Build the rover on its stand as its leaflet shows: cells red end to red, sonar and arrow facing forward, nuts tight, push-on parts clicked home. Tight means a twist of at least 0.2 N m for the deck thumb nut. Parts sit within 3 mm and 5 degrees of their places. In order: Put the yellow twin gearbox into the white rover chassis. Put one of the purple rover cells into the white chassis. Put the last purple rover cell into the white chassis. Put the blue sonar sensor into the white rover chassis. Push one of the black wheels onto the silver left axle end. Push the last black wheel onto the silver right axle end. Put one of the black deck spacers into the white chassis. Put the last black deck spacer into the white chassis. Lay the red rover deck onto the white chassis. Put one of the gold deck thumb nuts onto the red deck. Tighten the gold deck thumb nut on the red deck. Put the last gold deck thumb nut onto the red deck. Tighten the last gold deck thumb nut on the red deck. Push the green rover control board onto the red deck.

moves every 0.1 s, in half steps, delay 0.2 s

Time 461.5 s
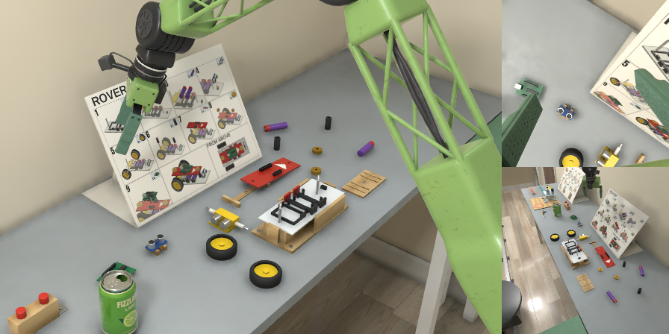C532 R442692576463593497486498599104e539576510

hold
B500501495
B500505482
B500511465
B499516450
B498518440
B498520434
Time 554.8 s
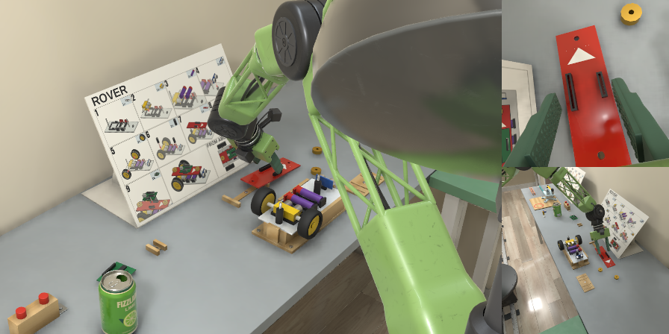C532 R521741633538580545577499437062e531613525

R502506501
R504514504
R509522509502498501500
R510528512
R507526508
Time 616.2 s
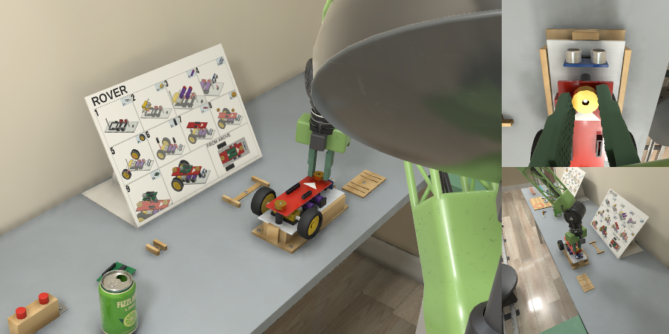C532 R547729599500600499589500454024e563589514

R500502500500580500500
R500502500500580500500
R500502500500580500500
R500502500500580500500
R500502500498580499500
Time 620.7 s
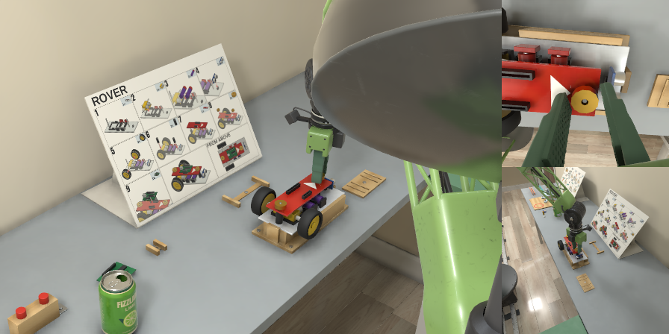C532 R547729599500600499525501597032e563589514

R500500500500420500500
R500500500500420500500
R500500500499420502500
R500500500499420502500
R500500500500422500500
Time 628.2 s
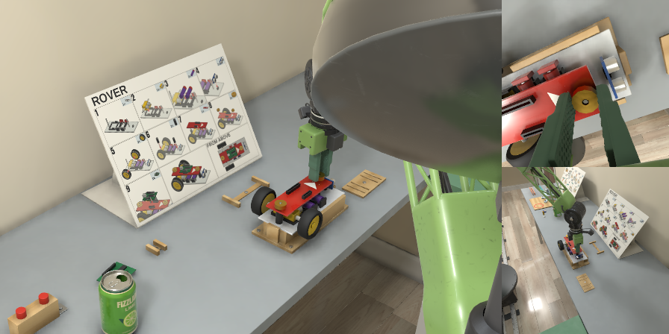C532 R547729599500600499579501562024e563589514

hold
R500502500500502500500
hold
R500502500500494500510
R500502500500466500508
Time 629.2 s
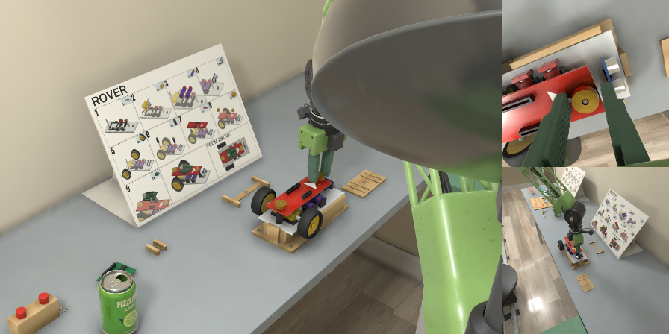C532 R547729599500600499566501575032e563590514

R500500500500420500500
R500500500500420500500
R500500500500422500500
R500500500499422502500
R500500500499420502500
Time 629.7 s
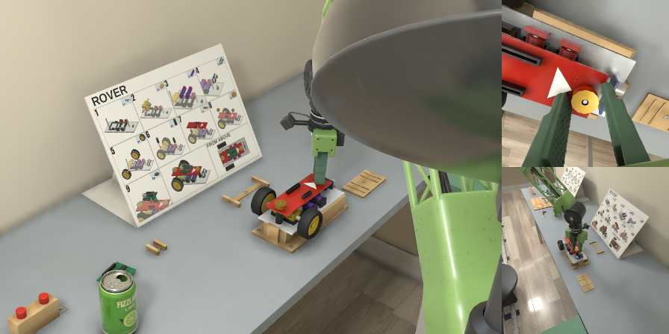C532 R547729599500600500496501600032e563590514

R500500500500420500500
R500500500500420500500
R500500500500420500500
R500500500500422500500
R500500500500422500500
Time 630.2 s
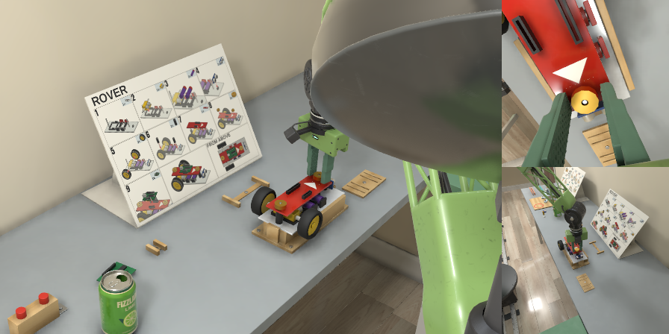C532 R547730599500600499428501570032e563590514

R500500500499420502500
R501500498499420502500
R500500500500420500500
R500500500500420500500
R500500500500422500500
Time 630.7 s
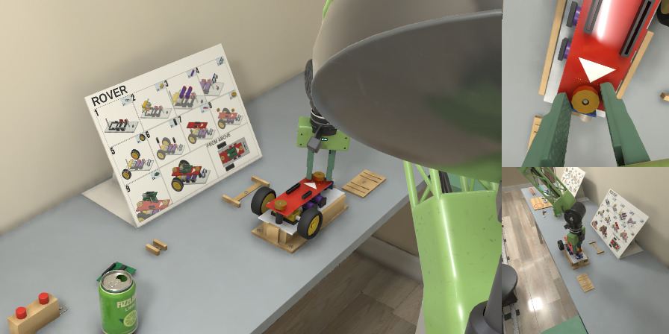C532 R547730599500600499400500502032e563590514

R500500500500422500500
R500500500500420500500
R500500500500420500500
R500500500499422502500
R500500500499422502500
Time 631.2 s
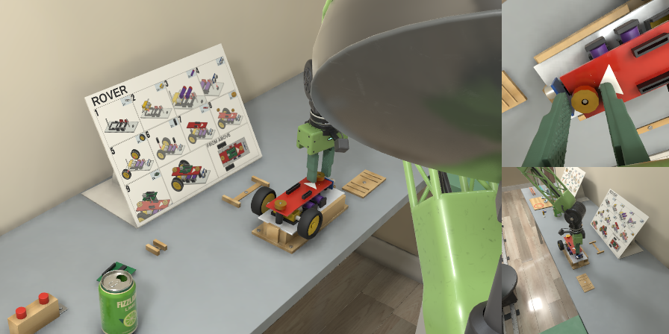C532 R547730599500600499426500433032e563590514

R502500501500420500500
R500500500502420501500
R500500500500420500500
R500500500500420500500
R498500499500420500500
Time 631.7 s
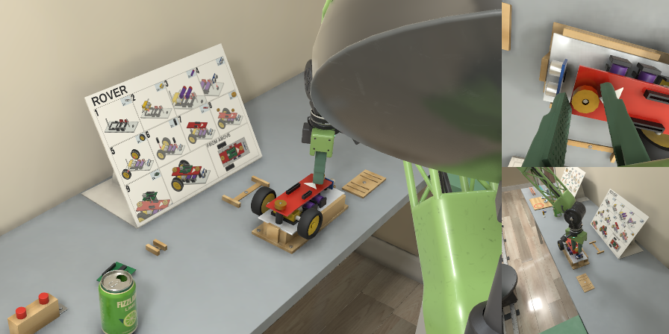C532 R547729599500600500492500400032e563589514

R500500500500422500500
R500500500500422500500
R500502500499420502500
R500500500499420502500
R500500500500420500500
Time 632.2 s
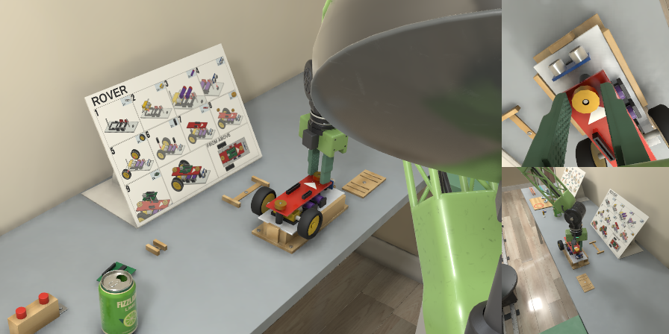C532 R547730599500600499563499422032e563590514

R500500500502420501500
R500500500502422501500
R502500501500428500500
R500500500500454500500
R500500500500484500500
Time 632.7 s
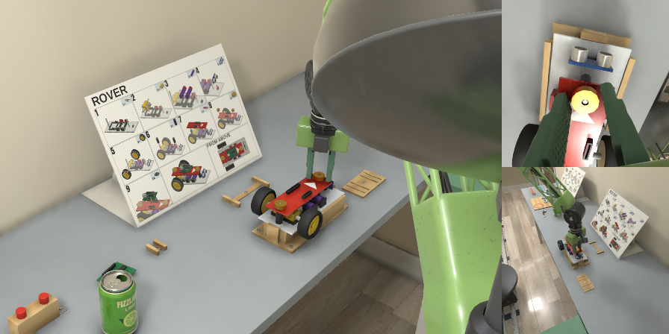C532 R547730599500600500599500486032e563589514

hold
hold
R500500500500534500468
R500500500500566500500
R500500500500578500500
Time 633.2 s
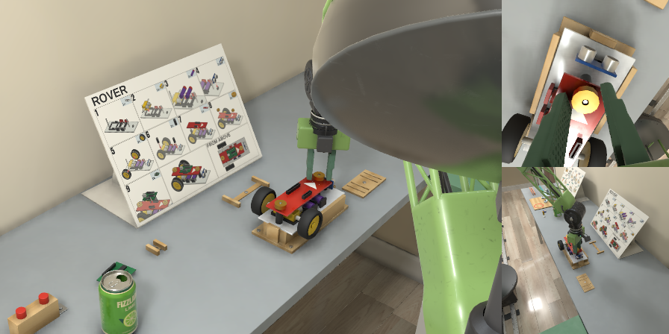C532 R547730599500600500600500496032e563589514

R500500500500580500500
R500500500500580500500
R500500500500580500500
R500500500498580499500
R500500500498580499500
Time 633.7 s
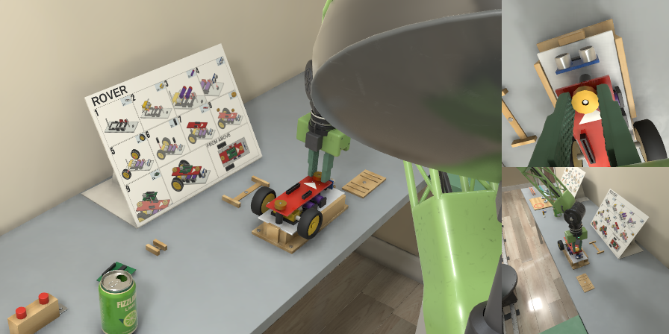C532 R547730599500600500571500429025e563589514

R500500500500578500500
R500500500500578500500
R500500500498580499500
R500500500498580499500
R500500500498580499500
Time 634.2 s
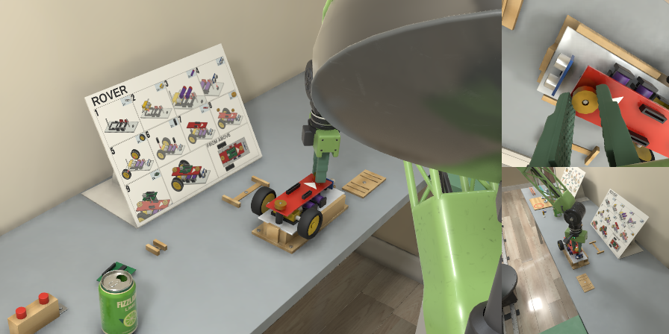C532 R547730599500600500503500400024e563590514

R500500500500580500500
R500500500500580500500
R500500500498580499500
R500500500498578499500
R500500500500578500500
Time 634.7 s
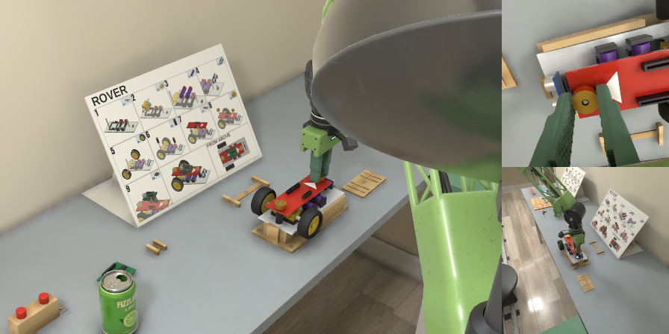C532 R547730599500600500434500425024e563590514

R500500500500580500500
R500500500501580498500
R500500500501580498500
R500500500500580500500
R500500500500580500500
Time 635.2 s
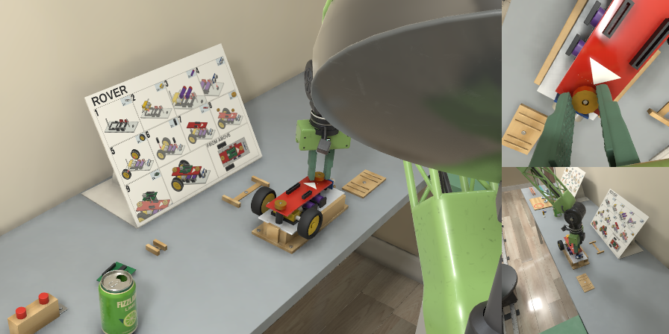C532 R547730599500600500400500491024e563590514

R500500500498578499500
R500500500498578499500
R500500500500580500500
R500500500501580498500
R500500500499580497500
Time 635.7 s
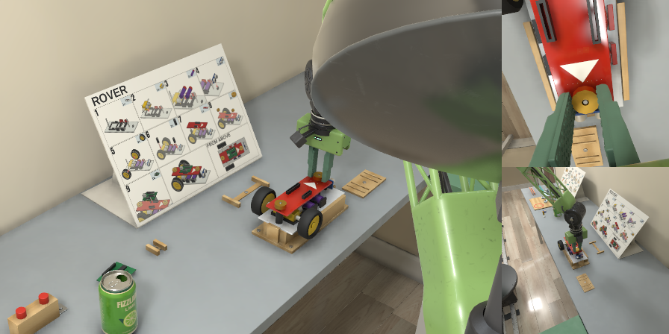C532 R547730599499600499421500561024e563590515

R500500500500580500500
R500500500500580500500
R501500498498578499500
R500500500498578499500
R500500500498580499500
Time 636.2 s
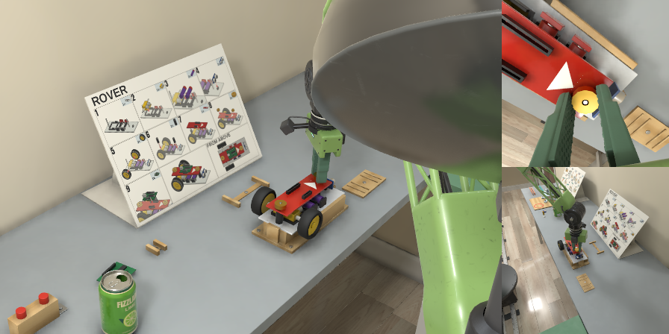C532 R547730599500600500485500599024e563590514

R500500500500580500500
R500500500500580500500
R500500500500580500500
R500500500500580500500
R500500500500580500500
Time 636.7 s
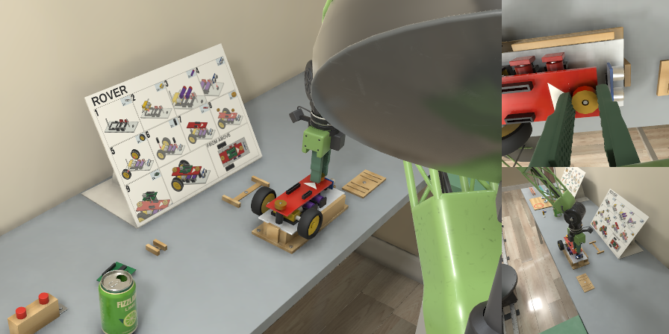C532 R547730599500600500557500582024e563590514

R500500500500574500500
R500500500498546499500
hold
R500500500500502500500
hold
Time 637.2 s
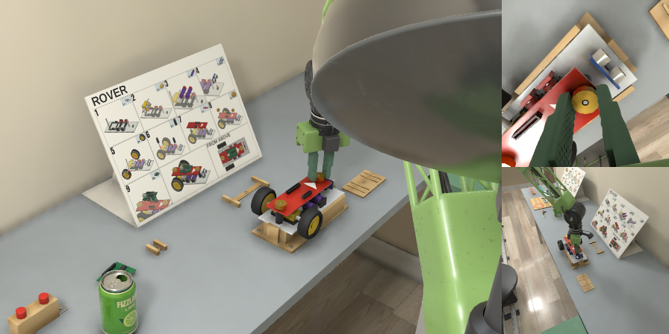C532 R547730599500600499593500537024e563590515

hold
R500500500500466500510
R500500500500432500508
R500500500500420500500
R500500500500420500500
R500500500500420500500
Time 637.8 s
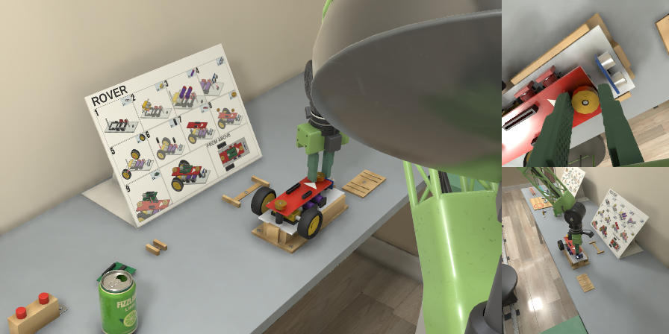C532 R547730599500600499581500559032e563590515

R500500500499420502500
R500500500499422502500
R500500500500422500500
R500500500502420501500
R500500500500420500500
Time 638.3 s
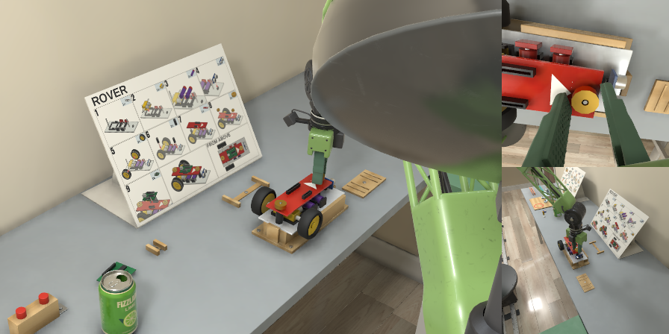C532 R547730599500600499518501598032e563590515

R501500498500420500500
R498502499499420502500
R500500500499422502500
R502500501500422500500
R500500500500420500500
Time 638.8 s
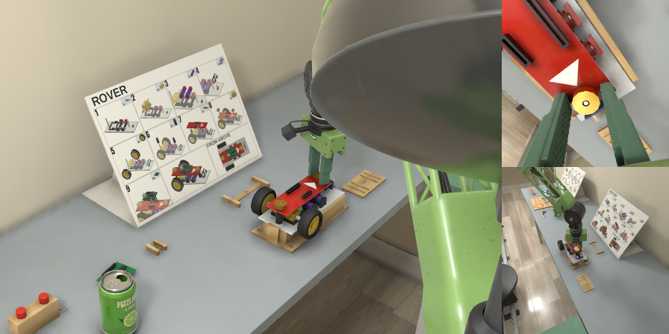C532 R547730599500600499445500584032e563590515

R500500500500420500500
R500500500500420500500
R500498500500420500500
R500500500500420500500
R500502500500422500500
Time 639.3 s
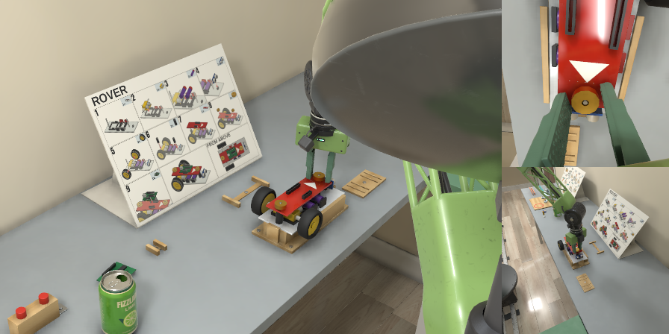C532 R547730599500600499403500524032e563590515

R500500500499422502500
R500500500499420502500
R500500500500420500500
R500500500500420500500
R500500500500420500500
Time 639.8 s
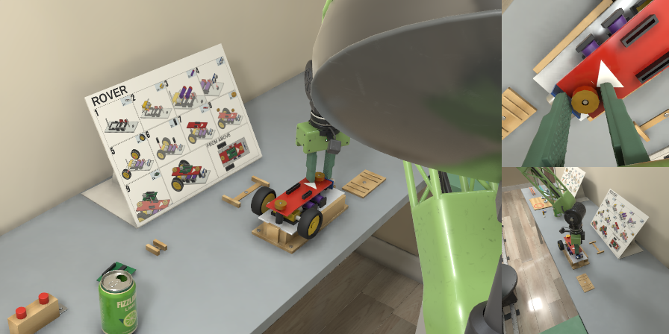C532 R547730599500600499413499451032e563590515

R500500500500422500500
R500500500500422500500
R500500500500420500500
R500500500500420500500
R500500500499420502500
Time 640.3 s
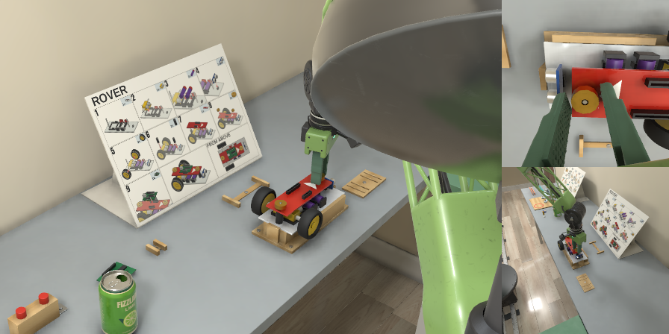C532 R547730599500600499470499404032e563590515

R500500500499420502500
R500500500502420501500
R500500500502422501500
R500500500500422500500
R500500500500420500500
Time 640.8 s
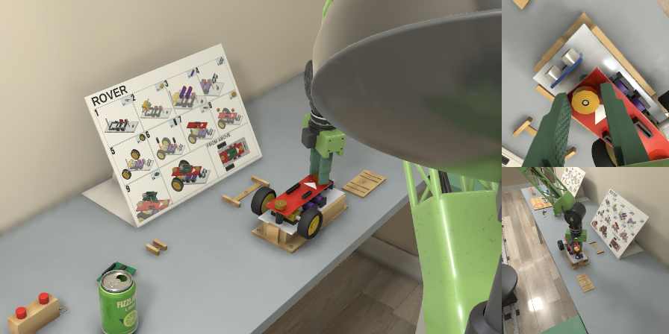C532 R547730599500600500545500411032e563590515

R500500500500420500500
R500500500500420500500
R500500500500420500500
R500500500500426500500
R500500500500454500500
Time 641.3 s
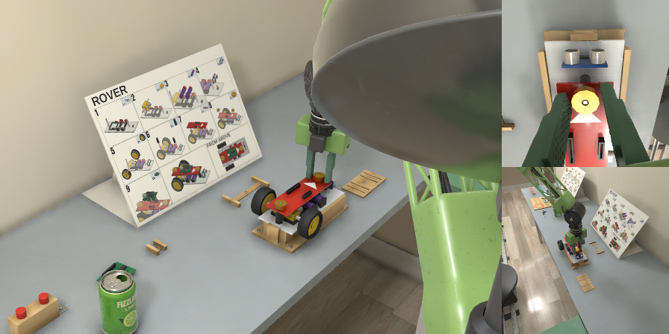C532 R547730599500600500594500465032e563590515

hold
hold
hold
R500500500500534500468
R500500500500568500500
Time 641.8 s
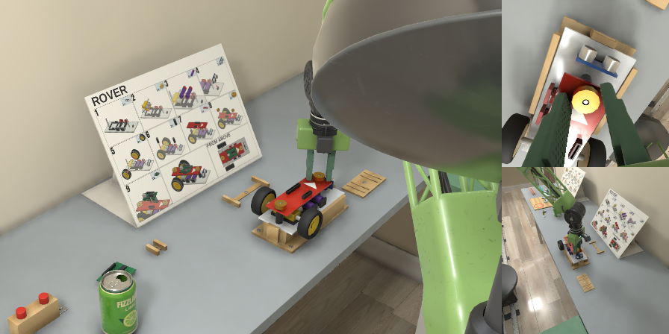C532 R547730599500600500600500500032e563590514

R500500500500580500500
R500500500500580500500
R500500500500580500500
R500500500500578500500
R502500501500578500500
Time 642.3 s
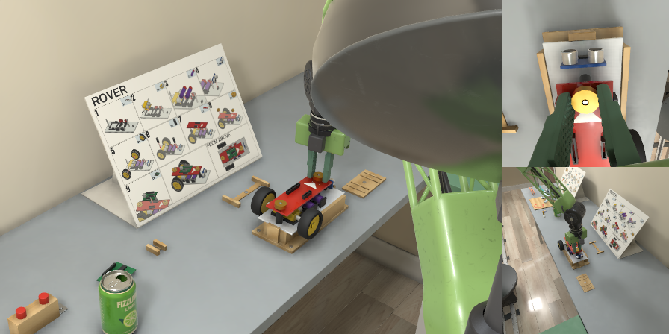C532 R546730599500600500585500448025e563590514

R502500501500580500500
R500500500500580500500
R500500500500580500500
R500500500500580500500
R501498498498580499500
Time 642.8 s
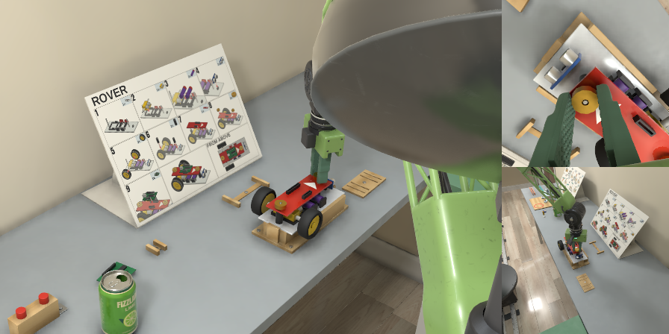C532 R546730599500600500526500404024e563590515

R501498498498580499500
R500498500498580499500
R500498500498578499500
R500498500500578500500
R501498498500580500500
